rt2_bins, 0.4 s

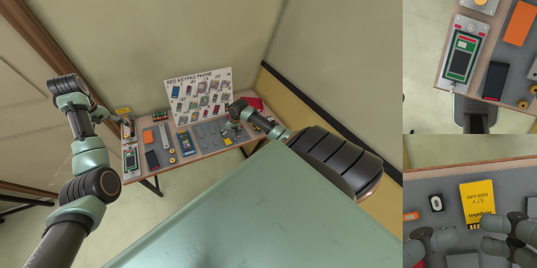R 390 -445 53, 0 0 -100, 31 95 0, 17, tips 0 -18 129, 12 16 130, -12 17 130. L 625 88 245, 0 0 -100, 0 -100 0, 126, tips 0 75 145, 12 -74 147, -12 -74 147. Base. Head -35 55. Camera 113 -43 735, 46 -32 -82, -57 -82 0

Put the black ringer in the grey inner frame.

0 114 105 118 128 128 126 220 128 128 128 128 128 128 128 128 128 128 128 128 128 128 128 0 128 128 128 128 128 128 128 128 128 128 128 128 128 128
